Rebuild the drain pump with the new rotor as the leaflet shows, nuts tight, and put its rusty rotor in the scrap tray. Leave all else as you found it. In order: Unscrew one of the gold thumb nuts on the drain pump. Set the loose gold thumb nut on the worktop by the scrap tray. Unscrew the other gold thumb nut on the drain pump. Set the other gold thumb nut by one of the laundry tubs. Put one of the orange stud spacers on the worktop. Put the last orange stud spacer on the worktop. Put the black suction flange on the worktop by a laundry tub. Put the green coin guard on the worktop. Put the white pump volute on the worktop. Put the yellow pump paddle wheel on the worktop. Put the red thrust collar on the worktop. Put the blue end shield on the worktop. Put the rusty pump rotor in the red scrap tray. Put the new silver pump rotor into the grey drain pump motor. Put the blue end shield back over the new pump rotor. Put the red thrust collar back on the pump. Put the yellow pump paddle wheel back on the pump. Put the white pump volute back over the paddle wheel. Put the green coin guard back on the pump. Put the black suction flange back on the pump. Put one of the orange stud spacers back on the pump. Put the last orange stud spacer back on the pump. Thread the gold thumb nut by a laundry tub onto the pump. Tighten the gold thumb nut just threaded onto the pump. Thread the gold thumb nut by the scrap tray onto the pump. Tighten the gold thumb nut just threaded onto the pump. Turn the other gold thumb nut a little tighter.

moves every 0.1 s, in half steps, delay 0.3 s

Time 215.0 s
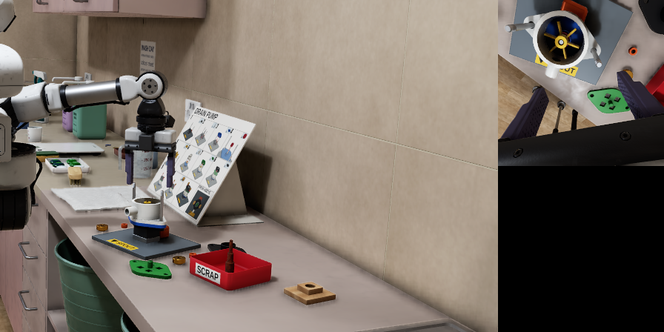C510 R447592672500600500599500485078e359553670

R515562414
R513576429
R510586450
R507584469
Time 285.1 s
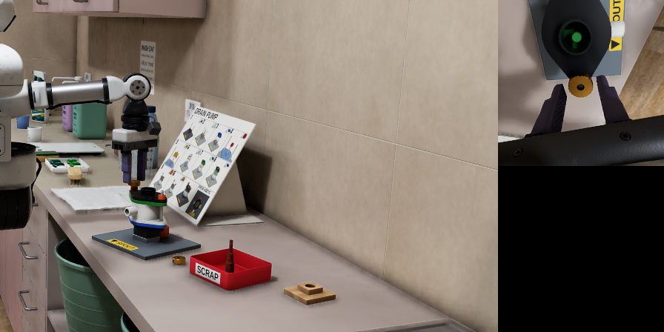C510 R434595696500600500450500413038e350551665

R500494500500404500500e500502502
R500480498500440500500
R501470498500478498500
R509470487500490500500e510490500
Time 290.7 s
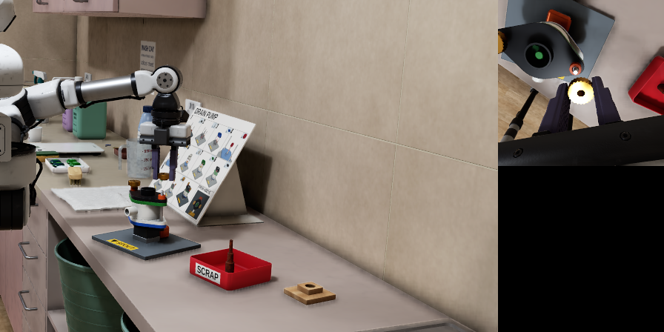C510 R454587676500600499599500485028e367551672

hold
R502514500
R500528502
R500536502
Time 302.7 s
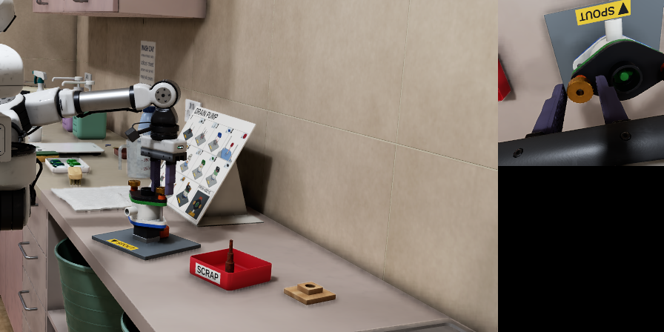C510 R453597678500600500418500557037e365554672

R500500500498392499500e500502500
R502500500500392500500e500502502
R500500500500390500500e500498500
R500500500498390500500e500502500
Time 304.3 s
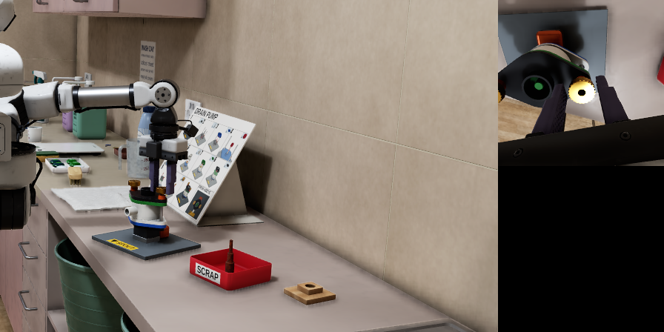C510 R453596678500600500589500454037e365550671

R500500500500390500500e500498500
R500500500498392499500e499490494
R500498500498392499500e499494496
R498500500500398500463e499492496
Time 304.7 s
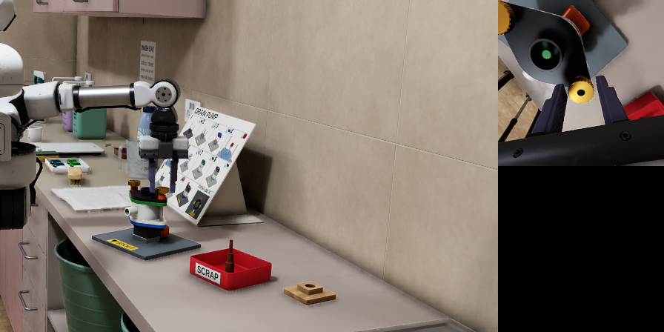C510 R453596678500600500594500534037e365550671

R500500500500430500500
R500500500500464500500
hold
hold
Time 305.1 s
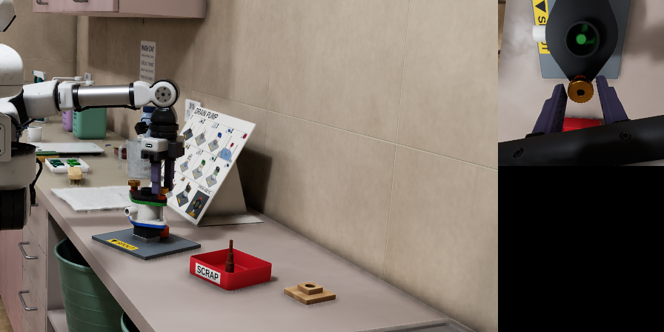C510 R453596678500600500542500591037e364549670

R500500502500500500500
hold
hold
hold
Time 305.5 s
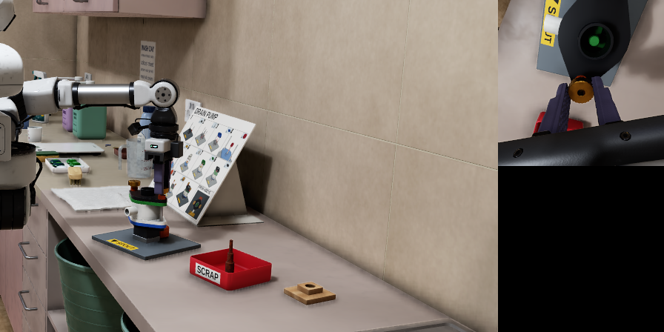C510 R453596678500600500526500597027e364547669

R500500502500546500500
R500500502500592500500
R500500502502610500500
R500500502502612500500
R500500502502610500500e509546518
R500500500502610500500e504524509
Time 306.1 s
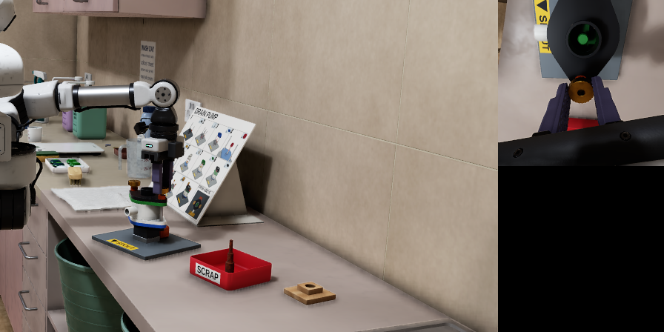C510 R453596678500600500556500583027e365551671

R500500500502610500500e500506502
R500500500502610500500e500506502
R498500500502610500500e498498499
R498500500502610500500
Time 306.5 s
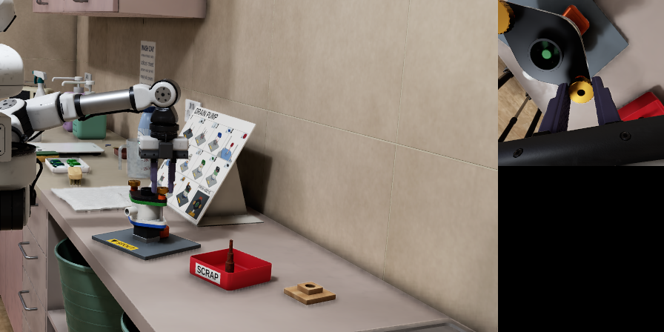C510 R453596678500600500599500514027e366558674

R498500500502610500500e498498499
R498500500500610500500e500500500
R498500500502610500500e498498499
R498500500502610500500e496500499
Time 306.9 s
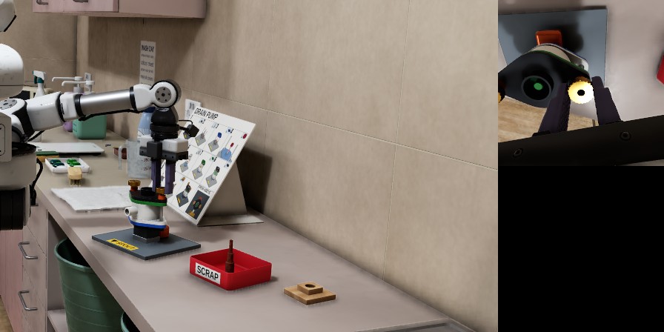C510 R454596678500600500578500437027e366559674

R498500500502610500500e497492497
R499500502502612501500e500494498
R497500503502610501500e500504502
R497500503502610501500e502498500
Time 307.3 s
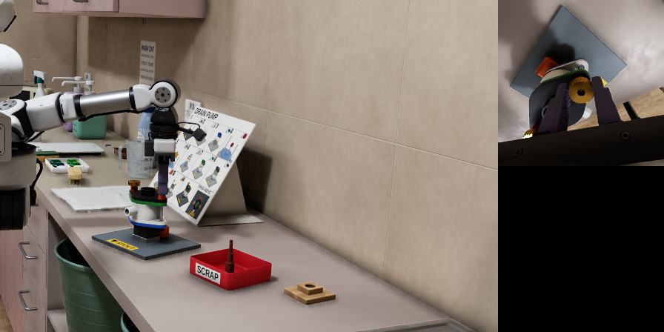C510 R454596678501600500506500400027e366559674

R499500502502610500500
R499500502502610500500e498498499
R499500504504610499500e495494497
R499500504504610499500e495488495
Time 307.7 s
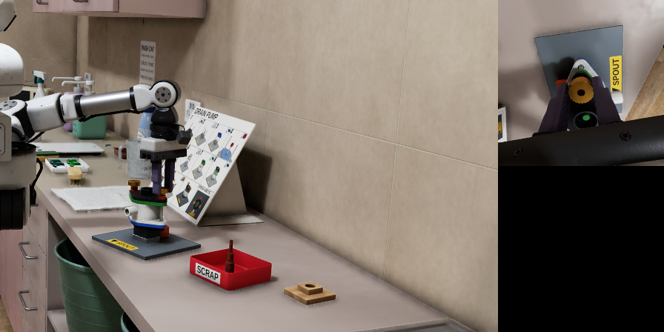C510 R454597678500600499430499428027e366559674

R499500504502610500500e496500499
R499500504502610500500e496500499
R499500504501610498500e498500499
R501500504501610498500
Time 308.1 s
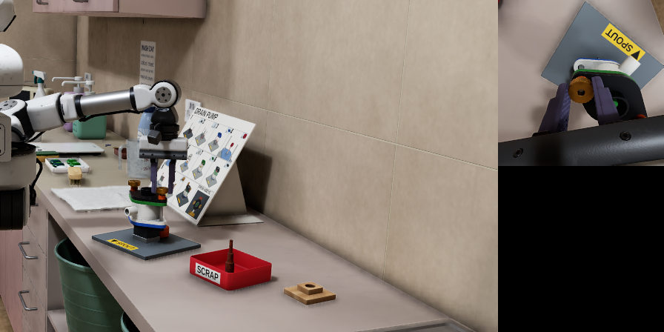C510 R453597678500600499400500503027e366558674

R501500504501610498500
R501500504501602498510e496504501
R501500504501564498509
Re495488495
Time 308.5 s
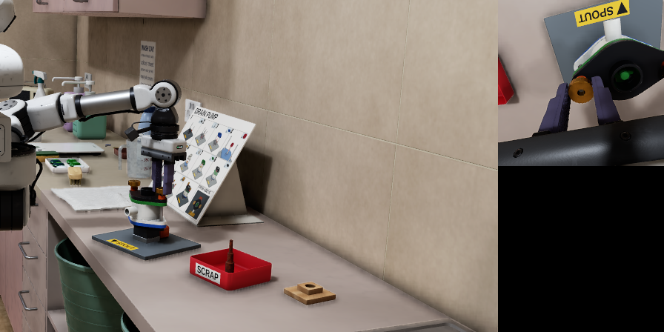C510 R453597678499600499435500576027e367560674

R500500502
R500500500500500500500
hold
hold
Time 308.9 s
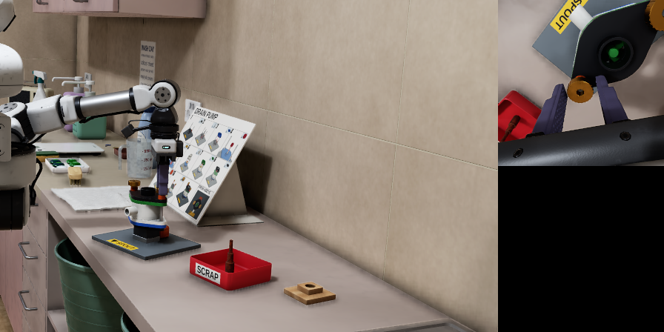C510 R453597678500600500478500598037e366560675

hold
hold
R500500500500454500500
R500500500500408500500
R500500500500392500500
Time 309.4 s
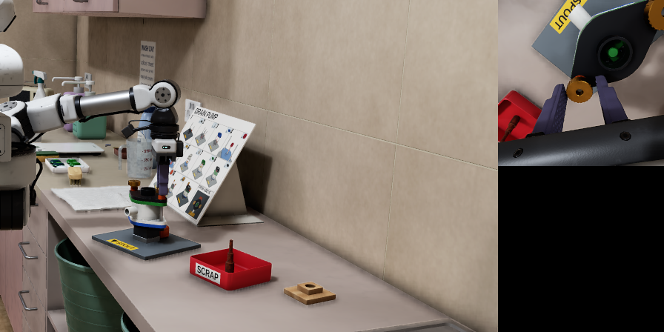C510 R453597678500600500478500598036e366560674

R500500500500392500500
R500500500500392500500
R500500500500390498500e496484493
R500500500498390499500e497494497
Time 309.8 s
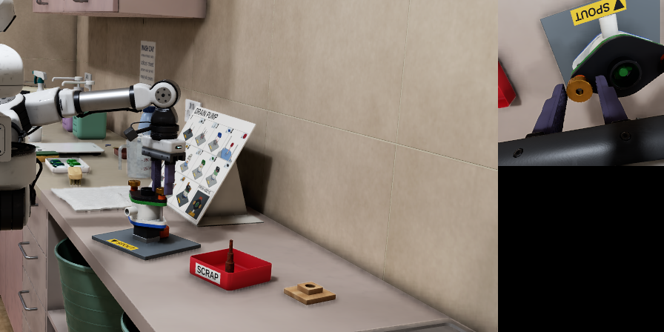C510 R453597678500600500424500565036e365555672

R500502500498392499500e500504502
R500500500500392500500e500500500
R500500500500390500500e500504502
R500500500498390500500e500498498
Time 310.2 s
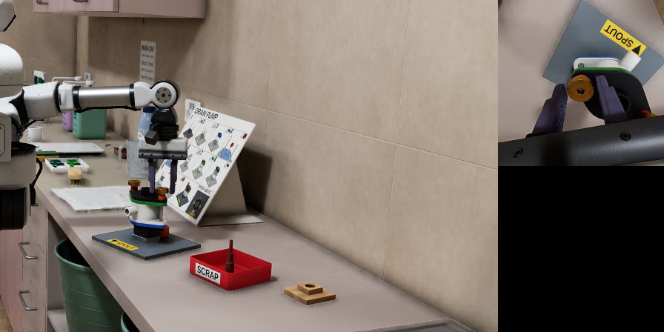C510 R453597678500600500401500489036e365550670

R500500500498390499500e500502500
R500500500500390500500e498498499
R500500500500392500500e499504502
R500500500500392500500e498500500
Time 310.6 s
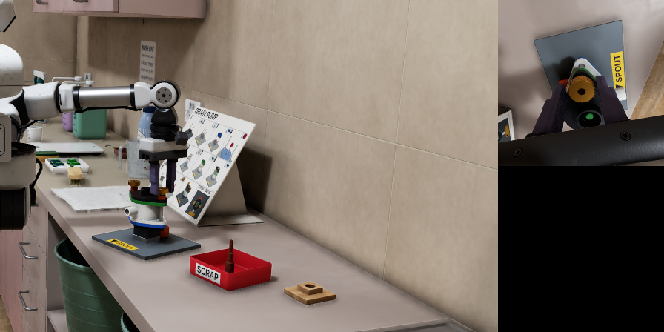C510 R453597678500600500440500420036e365550670

R500500500500390500500e498502500
R500500500500390500500e500498498
R500500500498392499500e498502500
R500500500498392499500e498498499
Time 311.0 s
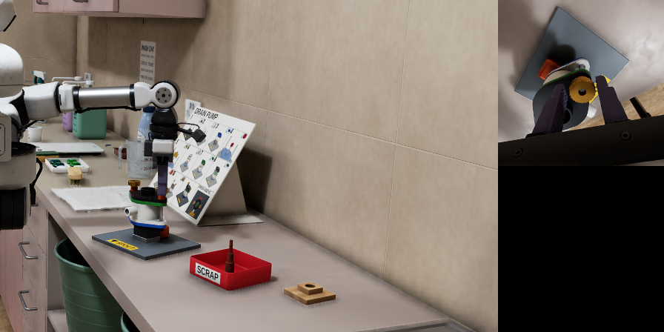C510 R453597678500600500518500402036e365550671

R500500500500390500500e500502502
R500500500500390500500e500498500
R500500500500390500500e500500500
R498500500498390500500e500498498
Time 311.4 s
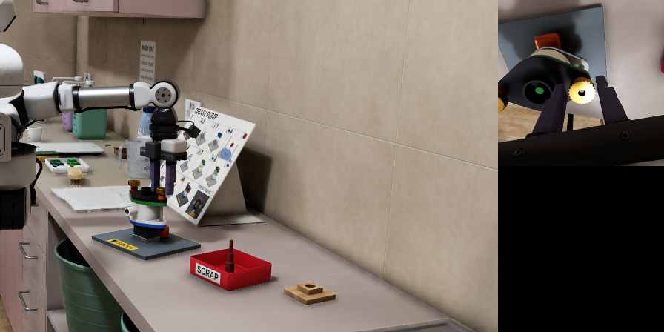C510 R453597678500600500584500446036e365550670

R500500500498392500500e500504502
R500500500500392500500e500498500
R500500500500390500500e500502500
R500500500500390500500
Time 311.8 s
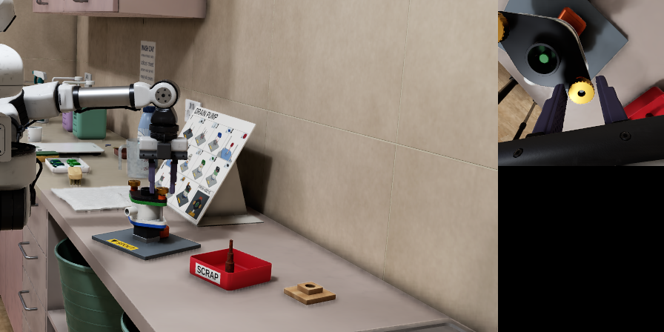C510 R453597678500600500597500525036e365550670

R500500500500398500464e499476488
R500500500500430500500
R500500500498466499500e499504502
R500500500500488500500
